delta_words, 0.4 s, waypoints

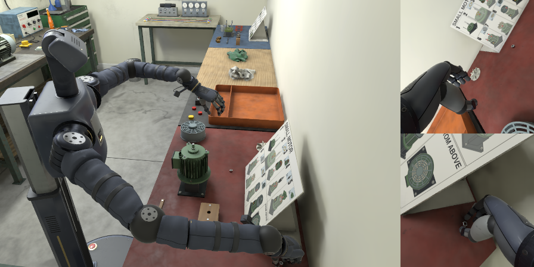R 246 856 593, 0 100 0, 81 0 58, 8, tips 15 31 124, 15 64 125, 6 44 74, -10 40 66, -22 39 60. L 59 699 1283, 35 93 7, -79 25 56, 46, tips 15 -16 124, 21 -77 126, 4 -78 125, -13 -78 122, -28 -80 109. Base. Camera 873, -1 54 84, 100 1 0

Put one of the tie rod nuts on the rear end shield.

R right 0 close 8t500506500i501494500m500500500r500500499l500500500 L right 0t500501500i500500500m500500500r500499500l500500500 B500500500
